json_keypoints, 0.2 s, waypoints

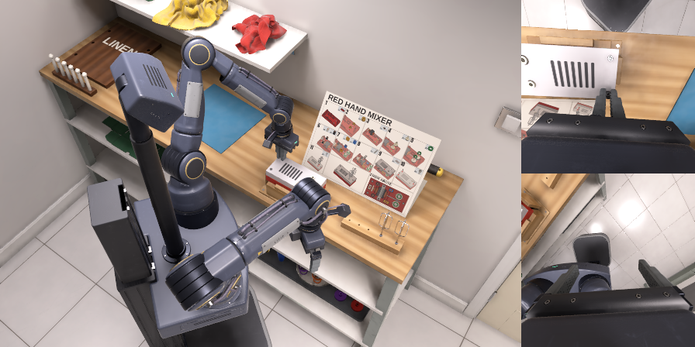R 296 -241 346, 0 0 -100, -1 -100 0, 110. L 396 239 133, 0 0 -100, -57 82 0, 7. Base. Camera 17 -838 1484, 17 60 -79, 95 -30 -2
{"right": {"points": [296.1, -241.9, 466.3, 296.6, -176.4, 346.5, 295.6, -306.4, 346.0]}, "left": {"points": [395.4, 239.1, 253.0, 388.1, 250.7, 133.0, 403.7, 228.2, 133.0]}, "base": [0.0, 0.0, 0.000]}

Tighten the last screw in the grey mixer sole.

{"right": {"points": [296.2, -241.7, 466.3, 296.7, -176.2, 346.5, 295.6, -306.2, 346.1]}, "left": {"points": [395.7, 239.2, 252.4, 384.1, 257.0, 132.4, 408.2, 222.2, 132.4]}}
